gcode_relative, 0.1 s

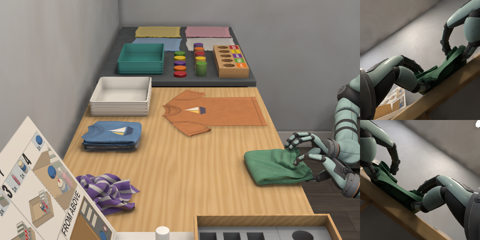R 494 -49 32, 91 30 -30, 29 6 95, 25, tips 13 23 104, 18 59 105, 3 62 105. L 494 51 32, 91 -30 -30, -29 6 -95, 31, tips 13 -19 105, 18 -62 105, 4 -64 105. Base. Camera 815 1176 662, 0 -92 -40, -100 0 0

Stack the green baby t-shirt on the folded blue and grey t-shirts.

T1 G91 G1 X-0.1 Y0.0 Z-1.0 A0.0 B0.0 C0.0 S38.5
T1 M100 (index) 0.1 1.5 -0.1
T1 M100 (middle) 0.0 1.4 -0.2
T2 G91 G1 X-0.1 Y0.0 Z-0.9 A-0.1 B0.2 C0.0 S41.0
T2 M100 (thumb) 0.2 1.5 0.0
T2 M100 (index) -0.2 -1.6 0.1
T2 M100 (middle) 0.0 -2.2 -0.1
